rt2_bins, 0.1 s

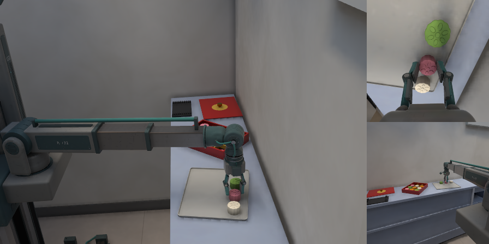R 844 -164 41, 0 0 -100, 100 7 0, 42. Base. Camera 671 -1398 938, 0 90 -44, 100 -3 -6

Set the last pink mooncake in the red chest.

0 129 128 133 128 128 128 147 128 128 128
